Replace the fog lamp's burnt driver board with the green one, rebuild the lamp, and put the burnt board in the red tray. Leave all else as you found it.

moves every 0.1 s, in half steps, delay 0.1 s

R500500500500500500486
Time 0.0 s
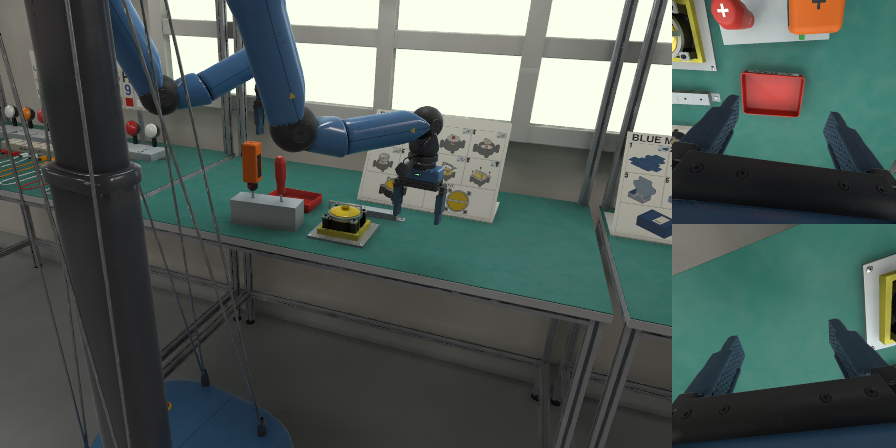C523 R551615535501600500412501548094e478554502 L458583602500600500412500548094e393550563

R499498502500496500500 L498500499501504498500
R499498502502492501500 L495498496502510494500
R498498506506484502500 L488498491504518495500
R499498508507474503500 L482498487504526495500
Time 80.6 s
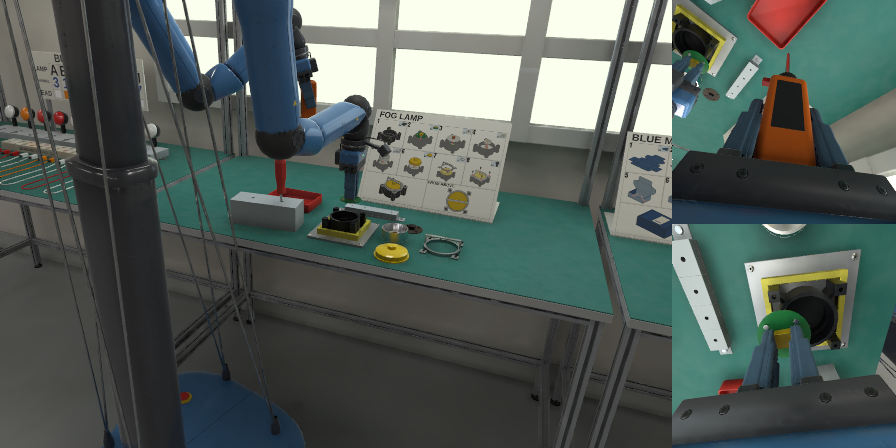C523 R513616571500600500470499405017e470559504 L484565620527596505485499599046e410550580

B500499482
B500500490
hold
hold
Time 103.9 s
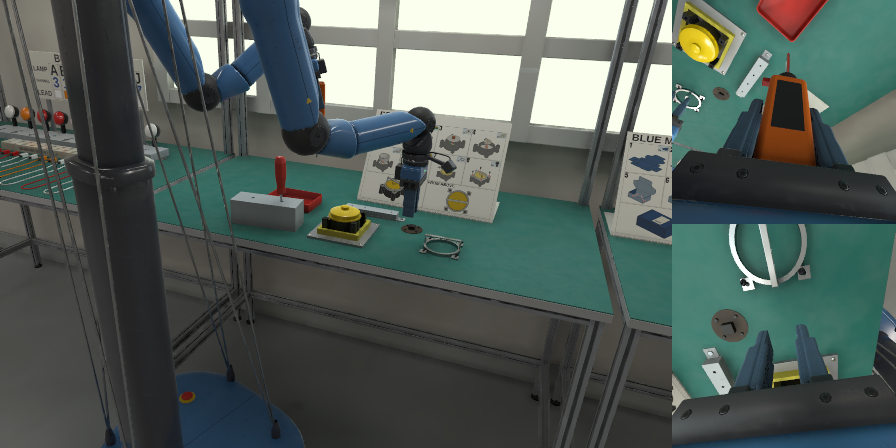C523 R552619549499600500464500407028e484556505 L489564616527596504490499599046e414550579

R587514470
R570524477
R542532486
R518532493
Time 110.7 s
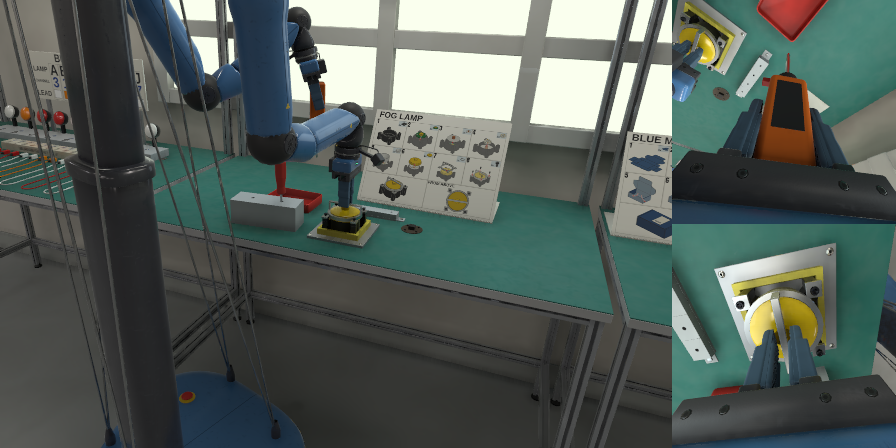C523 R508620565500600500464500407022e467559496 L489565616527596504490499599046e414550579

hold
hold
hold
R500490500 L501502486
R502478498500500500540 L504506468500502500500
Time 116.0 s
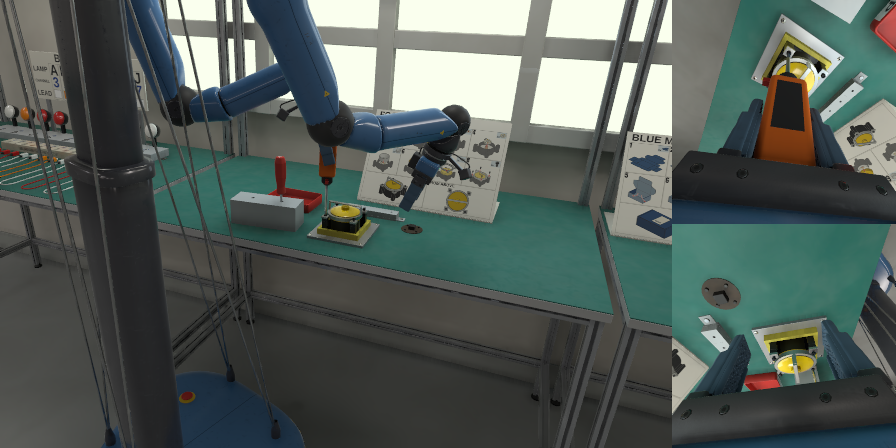C523 R547611550465593513464500407080e496552507 L497588559526597500503499600047e406556559

hold
hold
L498510502498500500500
L498502502498496500500
L498498502500494500500
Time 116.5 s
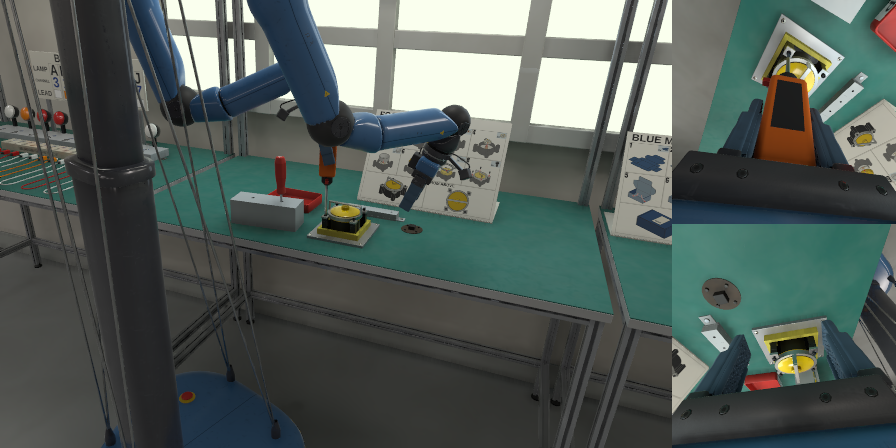C523 R547611550465593513464500407080e496552507 L497588559526597499503500600046e406556559

L498496500500490500500
L498488500
L500480498
L509476496500508500500
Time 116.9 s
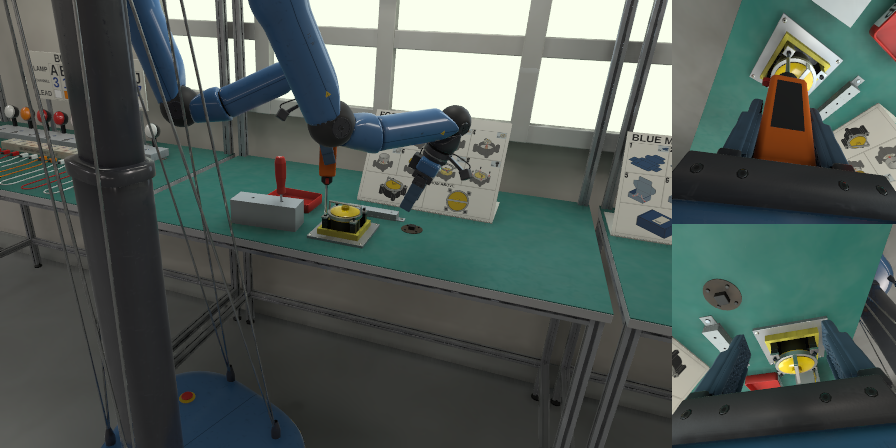C523 R548611550465593513464500407080e496552507 L497587560526597500497500600046e406556559

L520478492500516500500
L540482485500512500500
L555488478
L564494474
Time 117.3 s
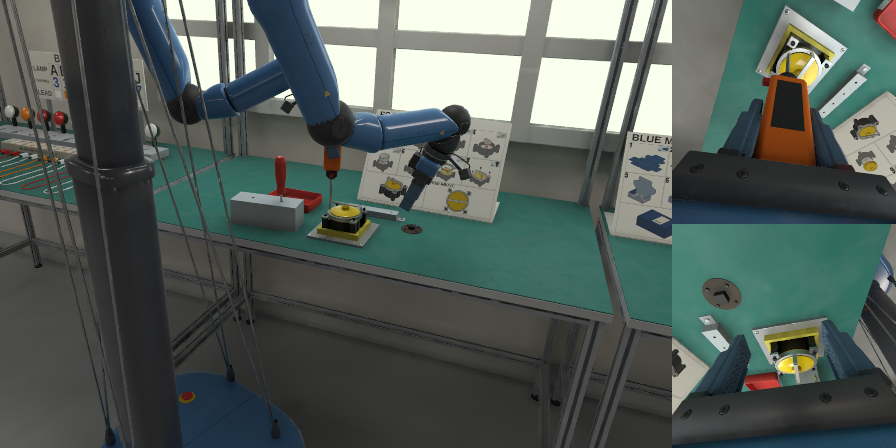C523 R547611550465593513464500407080e496552507 L501583558525597498505500600046e412554559

L562502473
L545508480
L523512488
L507516495
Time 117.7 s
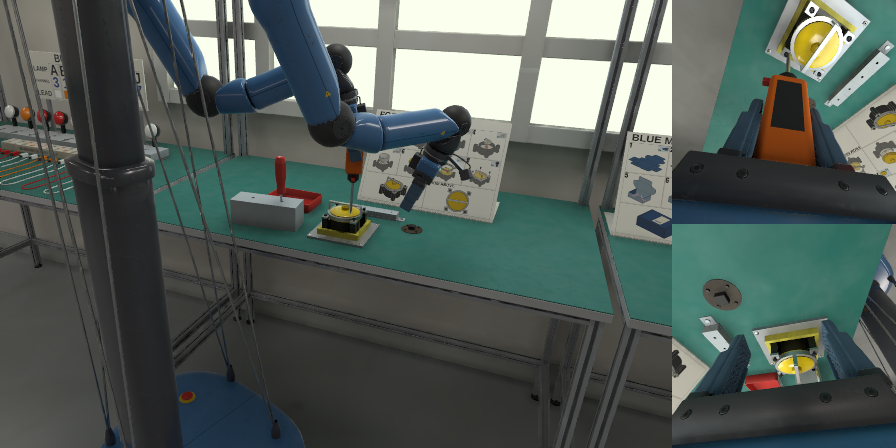C523 R548611550465593513464500407080e496552507 L514584552525597499505500600046e422549557

L500520500
L498522502500500502500
L496524501499500504500
L496528499501500504500
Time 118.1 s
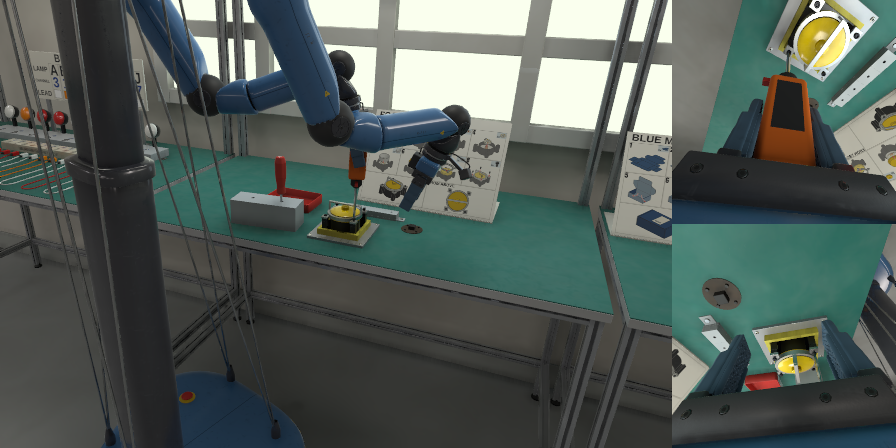C523 R547611550465593513464500407080e496552507 L515586552526597498505500600047e423549557

hold
hold
hold
hold
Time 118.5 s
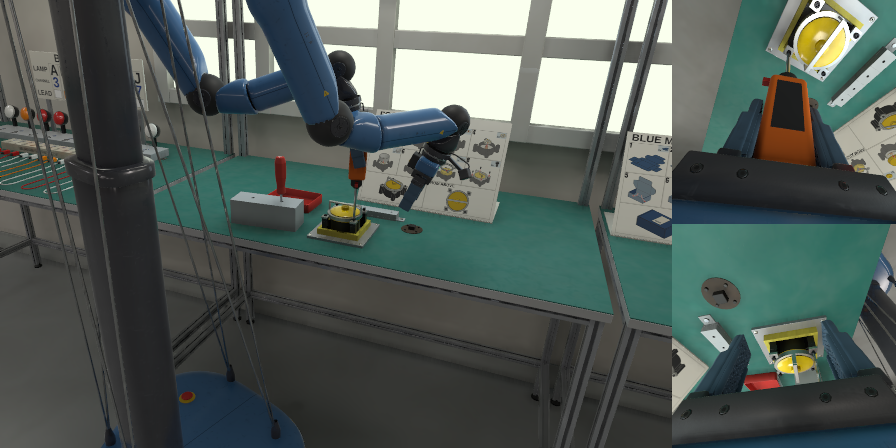C523 R547611550465593513464500407080e496552507 L516587551525597499505499600046e423548556

L495526503
hold
hold
hold
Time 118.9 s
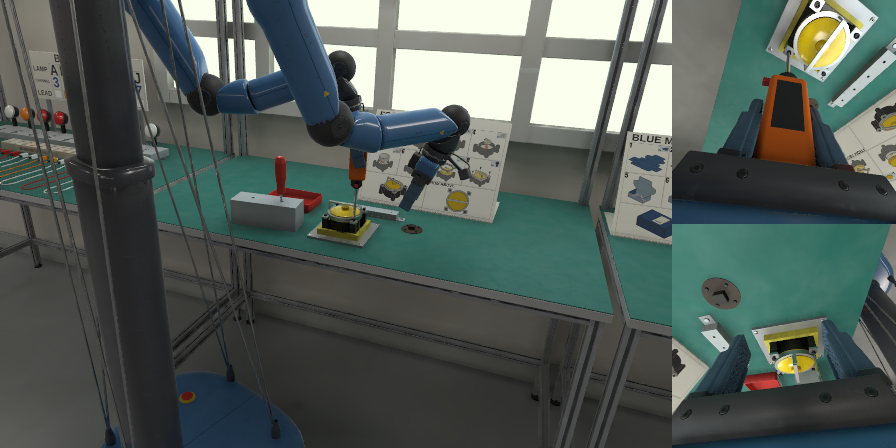C523 R547611550465593513464500407080e496552507 L516587552525597499505500600046e424548557

hold
hold
hold
hold
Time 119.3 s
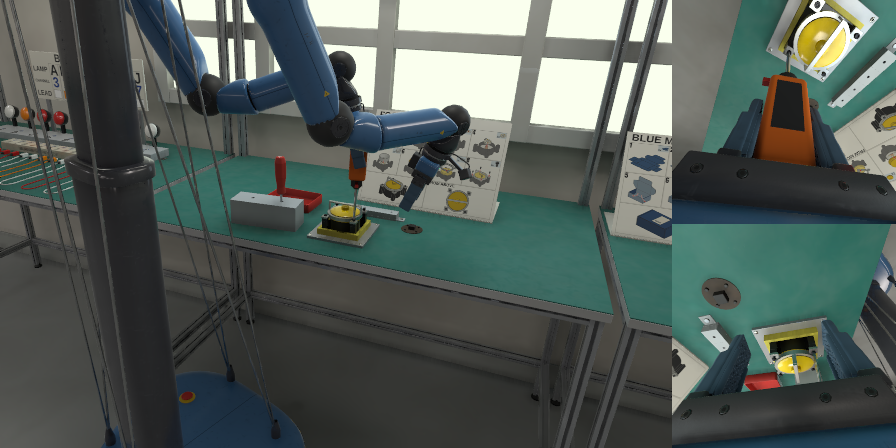C523 R547611550465593513464500407080e496552507 L516587552525597499505500600046e424548557

hold
hold
hold
hold
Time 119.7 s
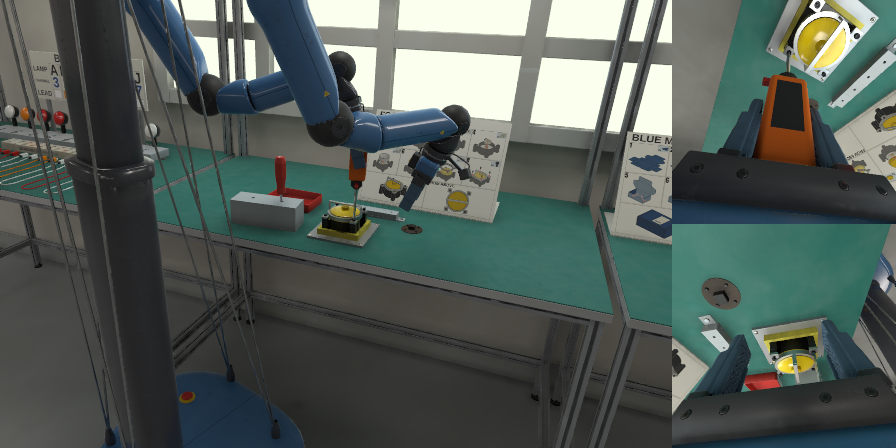C523 R547611550465593513464500407080e496552507 L516587552525597499505500600046e423548557

hold
L496522501
L496522501500500502500
hold
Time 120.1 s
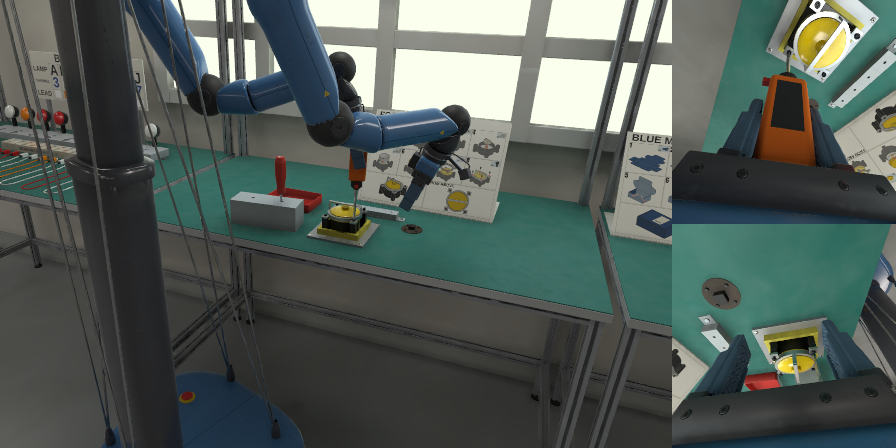C523 R547611550465593513464500407080e496552507 L516587552525597499505500600046e423548557

hold
hold
hold
hold
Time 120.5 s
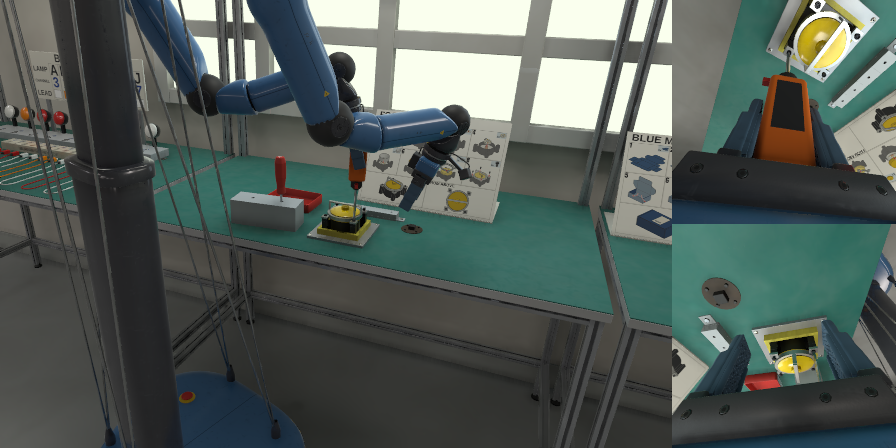C523 R547611550465593513464500407080e496552507 L516588552526597499505500600046e423549557

hold
hold
hold
hold
